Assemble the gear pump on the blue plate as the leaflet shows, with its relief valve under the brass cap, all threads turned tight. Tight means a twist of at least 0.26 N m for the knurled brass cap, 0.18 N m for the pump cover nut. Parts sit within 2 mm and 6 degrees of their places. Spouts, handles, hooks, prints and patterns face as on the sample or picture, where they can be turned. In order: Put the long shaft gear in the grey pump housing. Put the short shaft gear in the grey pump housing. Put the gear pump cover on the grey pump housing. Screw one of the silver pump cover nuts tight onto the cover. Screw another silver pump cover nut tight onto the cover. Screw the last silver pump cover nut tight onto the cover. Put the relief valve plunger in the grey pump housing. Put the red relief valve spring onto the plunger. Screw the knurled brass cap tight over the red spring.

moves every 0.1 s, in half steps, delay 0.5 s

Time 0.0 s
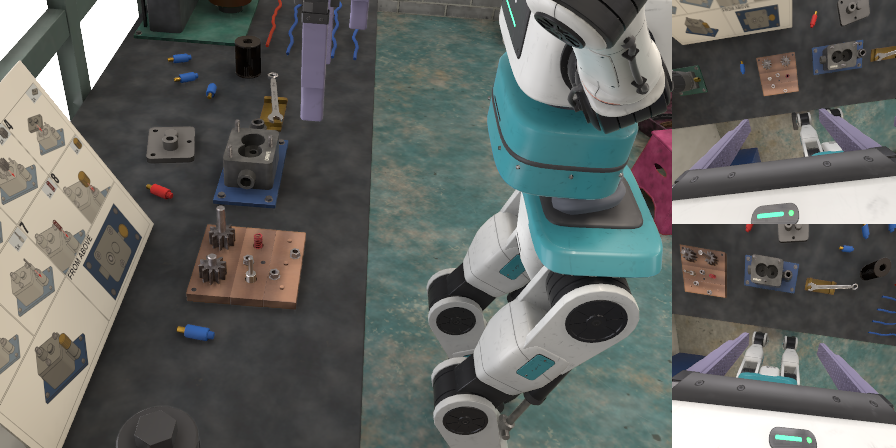C539 R514615525500600500506500600128e537561595 L498609451500600500506500600128e553555401

hold
B501500504
B502500515
B504500529
L501500496 B505500543
R499500498 B507500554
B508501563
R501500498 B509501568
B510501571
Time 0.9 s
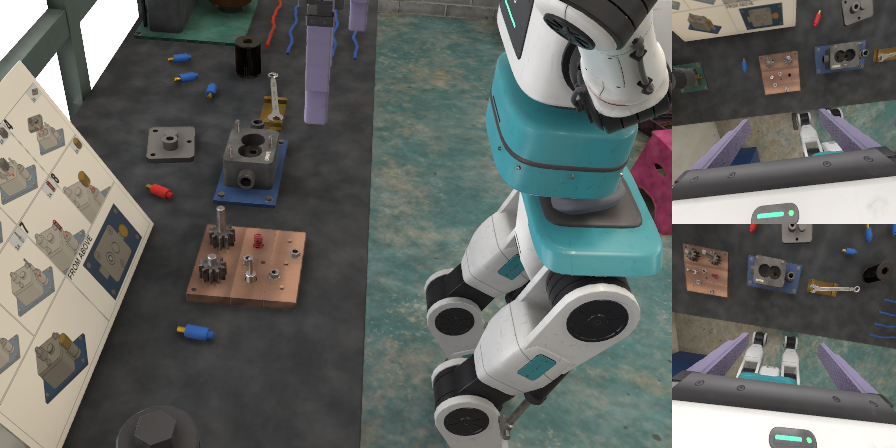C539 R513615521500600500502500600128e532561592 L500609446500600500502500600128e558555399

B509500570
L500500500 B508500566
B508500558
B507501549
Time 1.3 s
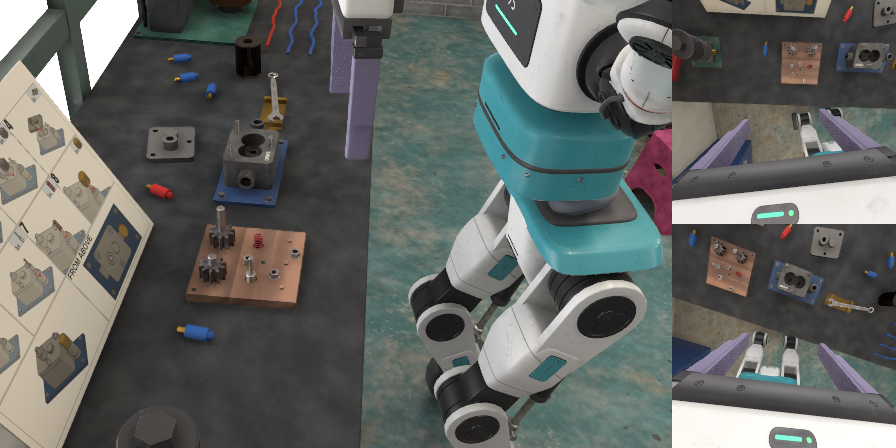C539 R509615502500600500483500599128e515561576 L511609427500600500483500599128e576555392

B505501537
B503500523
L499500502 B501500509
R499500504 L497500503
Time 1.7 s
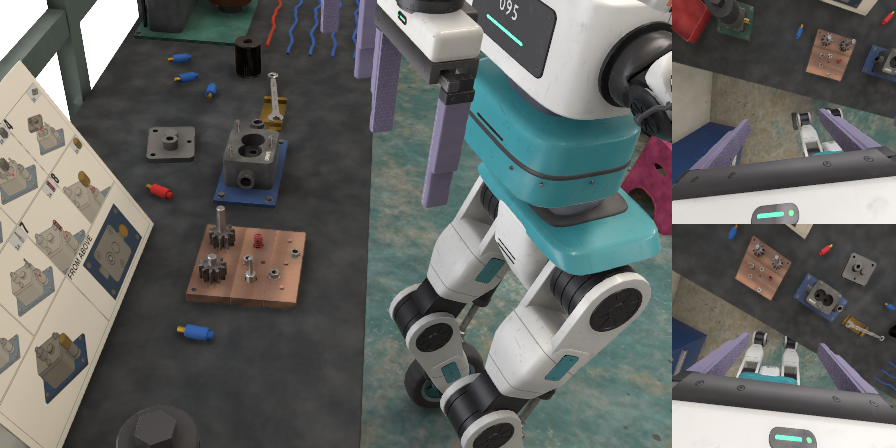C539 R508615483500600500463500593128e499561556 L526609409500600500463500593128e597556388

hold
hold
hold
R492508498500500500460 L507500496
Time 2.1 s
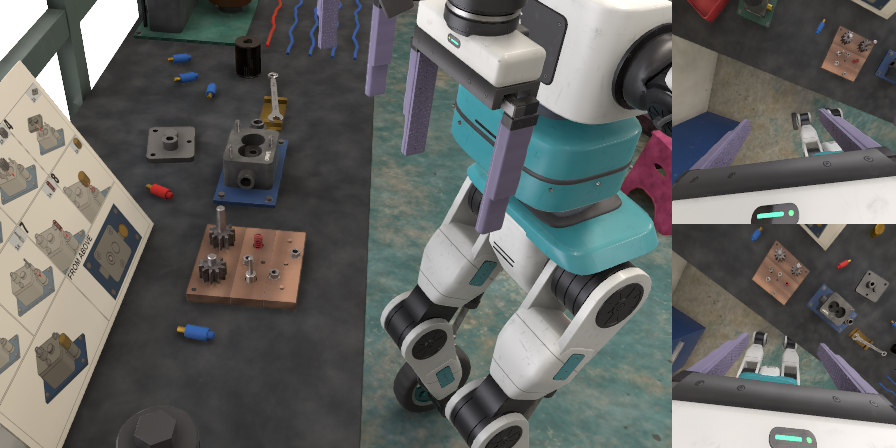C539 R509615475500600500456500590128e495561547 L532609403500600500456500590128e605556388

R481516493500498500460 L519498493
R466530487500496500460 L535496487
R453544483500494500500 L548494482
R442554478500492500460 L551496481
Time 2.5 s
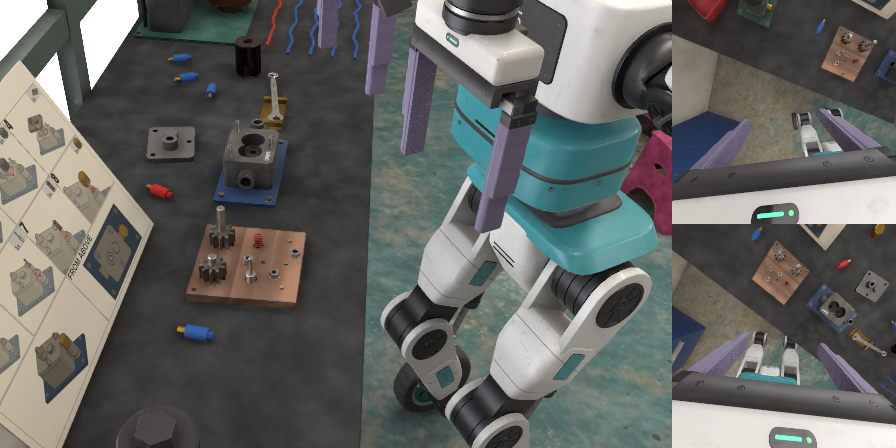C539 R509615475500600500456500590128e495561548 L532609403500600500456500590128e604555388

R434560476499492502460 L548500482
R432562475499492502460 L535504487
R433562473500492500471e489532478 L519506493
R430562475500492500500 L507504498
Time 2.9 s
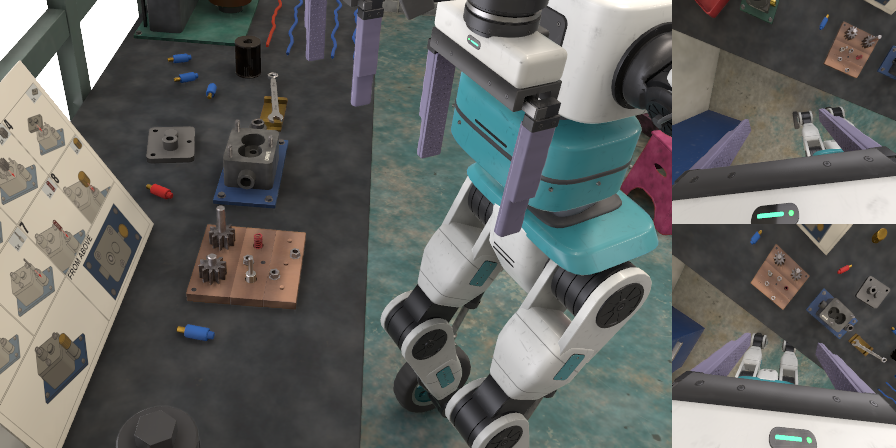C539 R502621473500600500454500589100e492565546 L539608401500600500456500590128e611558385

R430562475499492502500
R434562476499492502500
R437562474498494501500
R448556479498494501500
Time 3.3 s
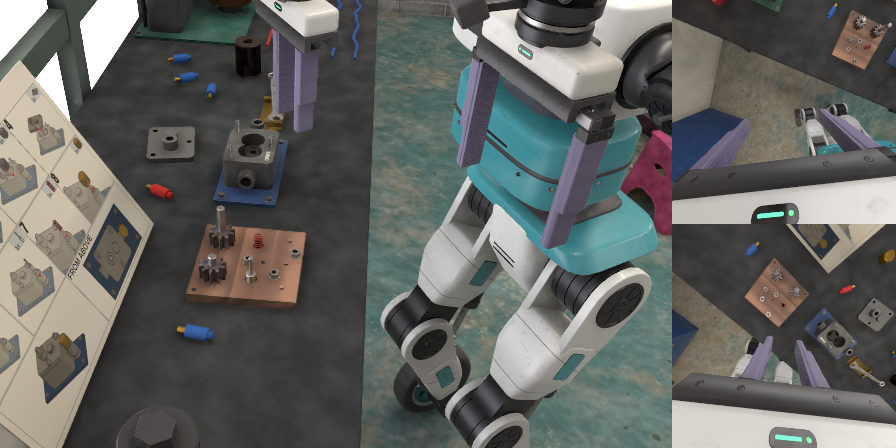C539 R488635467501600501448500585032e489574542 L547609398500600500456500590128e618561383

R461548485499494502500
R475536491 L500500500
R489522495
R497510497
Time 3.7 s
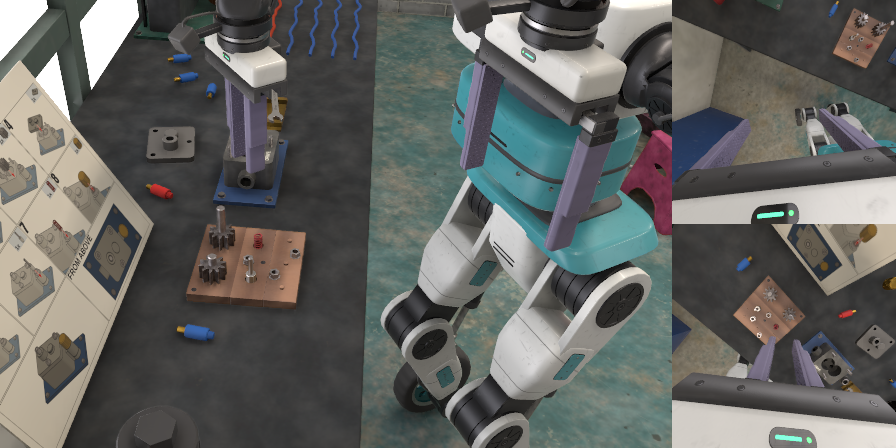C539 R473649462501600501443500582032e487583535 L547609398500600500456500590128e618561383

hold
R500500500
hold
R500502500
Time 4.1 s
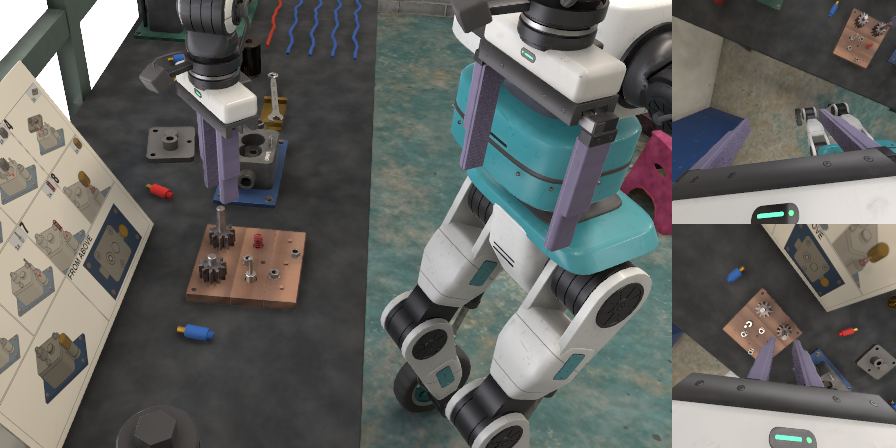C539 R467657459500600501441500581032e487588531 L547609398500600500456500590128e618561383

R500512500500498500500
R498524501
R498538501
R500544500
R500536500
R500524500
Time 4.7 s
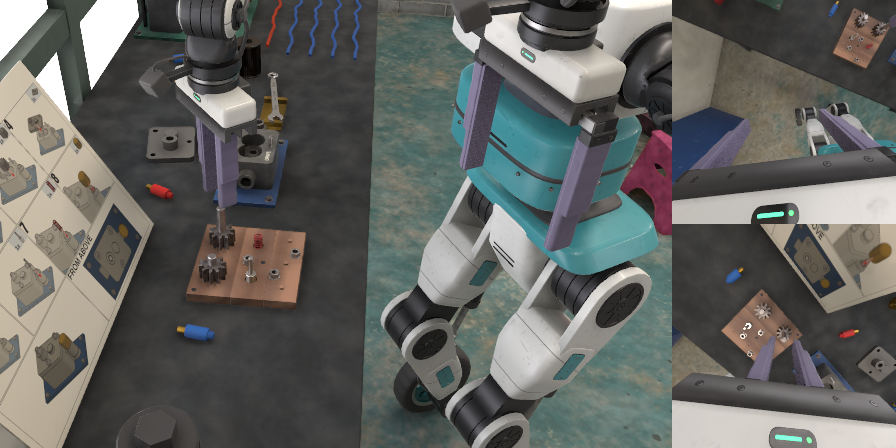C539 R467658459500600500441500581032e487589531 L547609398500600500456500590128e618561383

R500512500
R500504500
hold
R500500500500500500468
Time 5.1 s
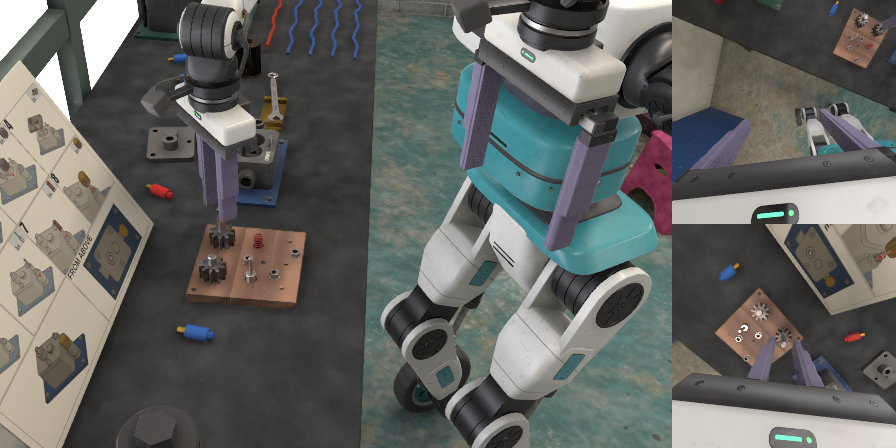C539 R466666459500600501440500580032e486593531 L547609398500600500456500590128e618561383

hold
hold
hold
hold
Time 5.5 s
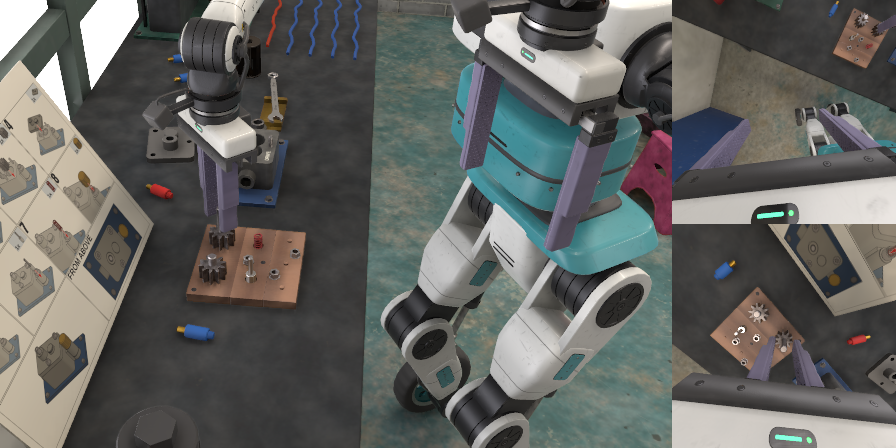C539 R466669459500600500440500580032e486594531 L547609398500600500456500590128e618561383

hold
hold
hold
R500490500
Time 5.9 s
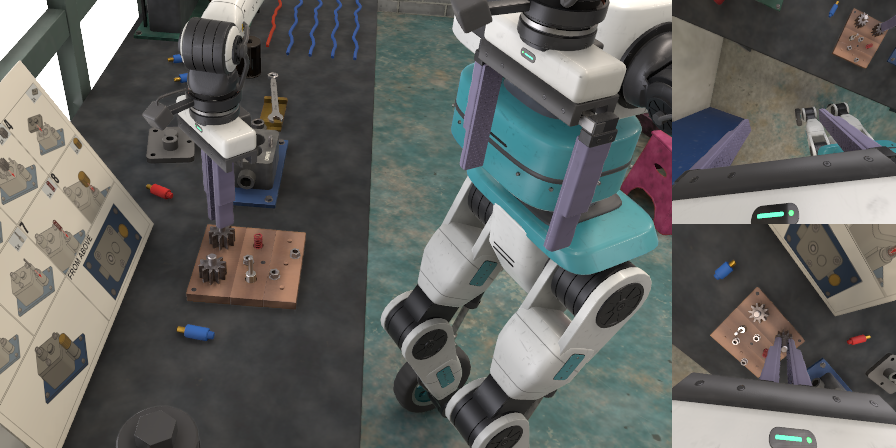C539 R466669459500600500440500580011e486594531 L547609398500600500456500590128e618561383

R500480500
R501470502
R501462511
R506456533
R509454556 L500500500
R511454574e491468578
R513456582e495468586
R514458587e499476587
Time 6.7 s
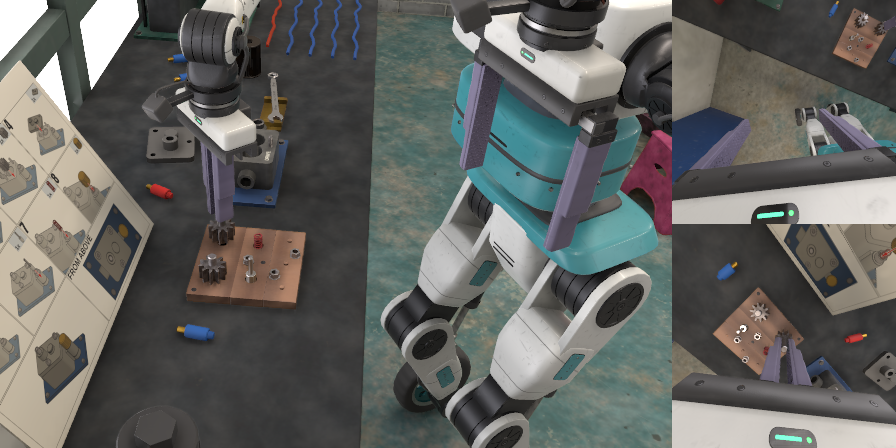C539 R467664460500600500440500580011e486591533 L547609398500600500456500590128e618561383

R515460589e505480588
R515464589e509484588
R515470587e512490584
R512490576
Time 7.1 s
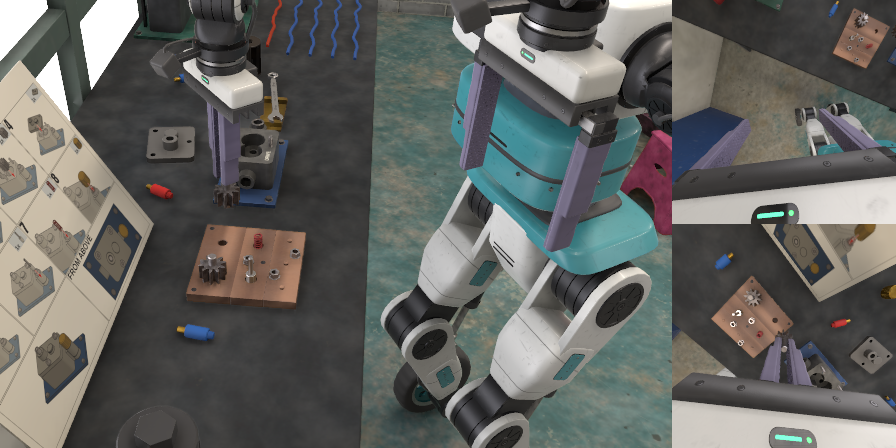C539 R468654473499600500440500580011e484584549 L547609398500600500456500590128e618561383

R509510558
R505520535
R503520513
R501512502
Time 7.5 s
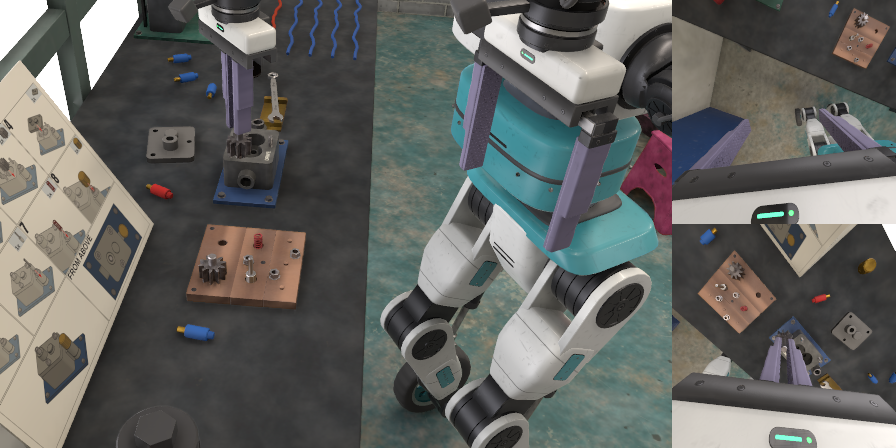C539 R471646493500600500440500580011e486581569 L547609398500600500456500590128e618561383

hold
hold
R498506499
R498512499
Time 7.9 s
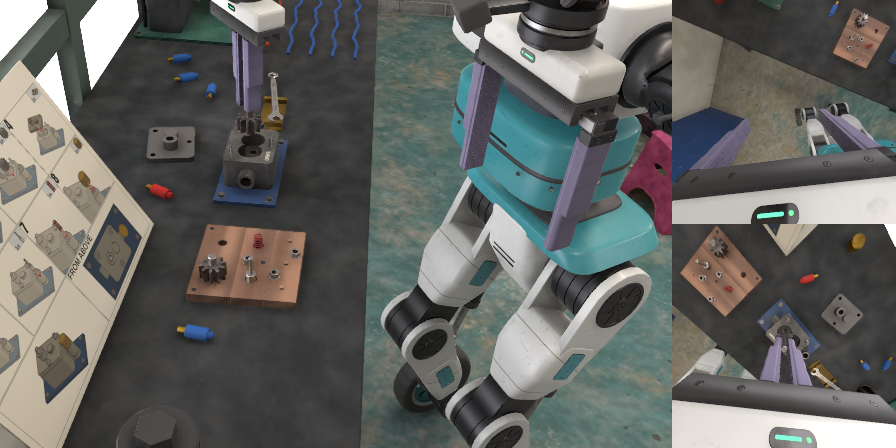C539 R473648503500600500440500580011e487583577 L547609398500600500456500590128e618561383

R498518499
R500522500
R502526501
R500526500
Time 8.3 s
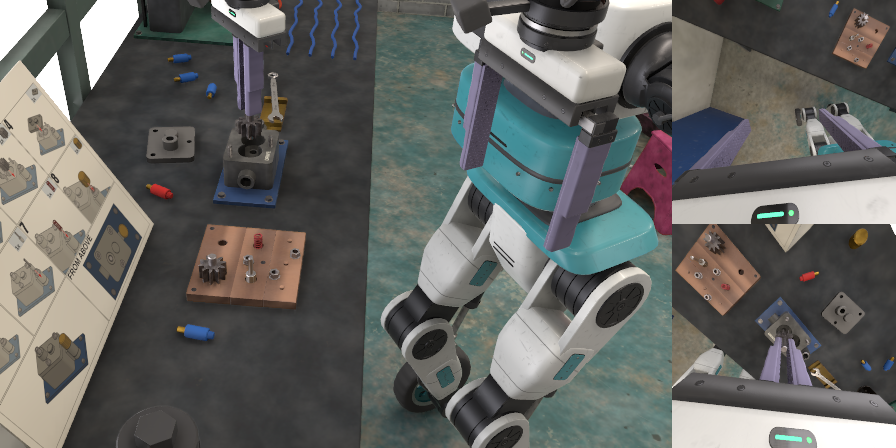C539 R473649503500600500440500580011e487584577 L547609398500600500456500590128e618561383

R500524500
R500522500
R500520500
R500520500
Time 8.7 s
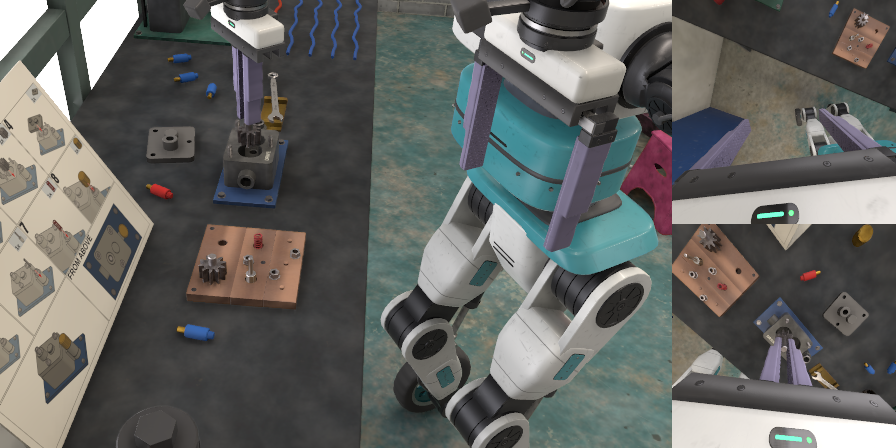C539 R473654503500600500440500580011e486586577 L547609398500600500456500590128e618561383

R500520500
R500516500
R500508500
R500502500
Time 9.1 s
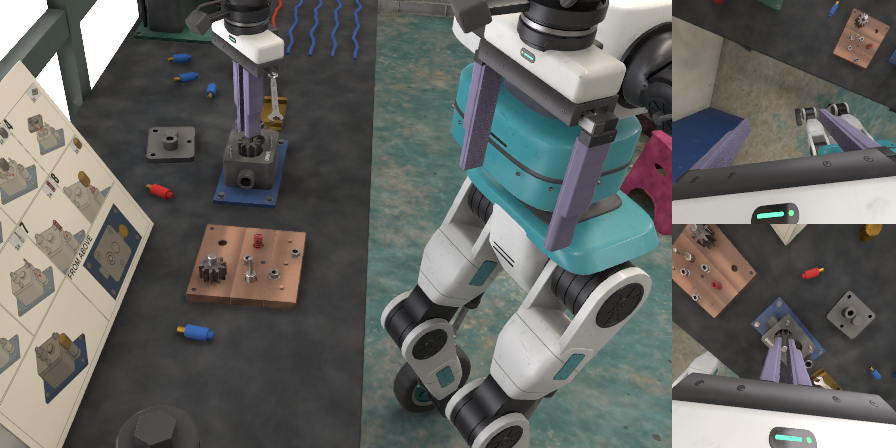C539 R473660503500600500440500580011e486588577 L547609398500600500456500590128e618561383

hold
hold
R500502500500502500511
Re502492501
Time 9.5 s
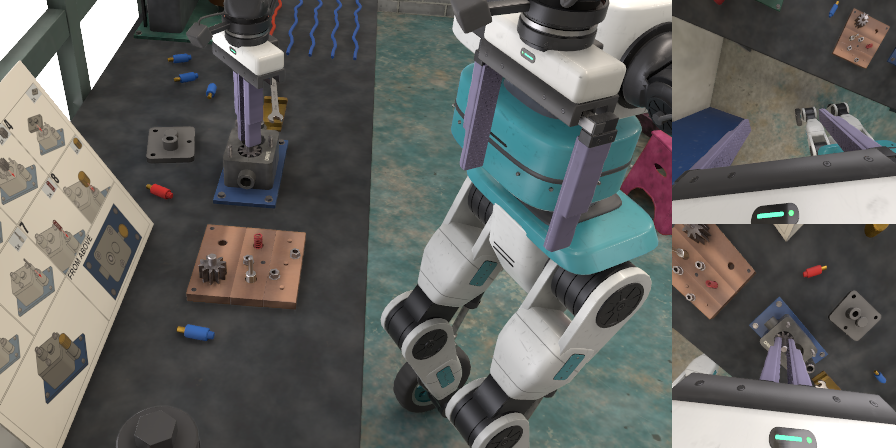C539 R473663503500600500440500580011e485590577 L547609398500600500456500590128e618561383

R500502500500500500500
hold
hold
hold
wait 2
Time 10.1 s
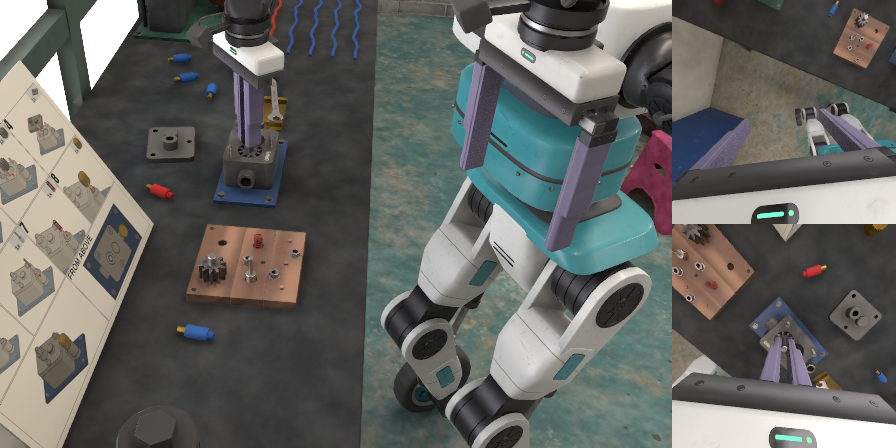C539 R473663503500600500441500581021e485589577 L547609398500600500456500590128e618562383

R500488500
R500476500500500500510
R499462496
R498456483
R492468452
R490488423500498500500
